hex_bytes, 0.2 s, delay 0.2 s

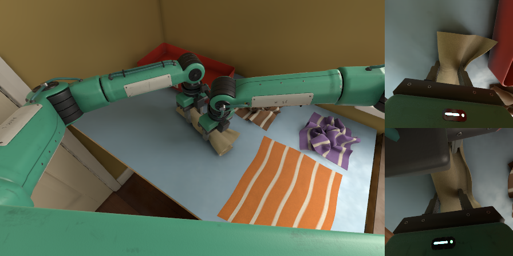R 69 554 377, -6 99 8, 79 0 61, 46. L 7 555 455, 6 99 -8, 79 0 61, 44. Base. Head 4 54. Camera 572, 0 81 58, 100 0 0

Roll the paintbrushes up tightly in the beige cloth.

80080080080080080094B80080080080080080099B800800800800800
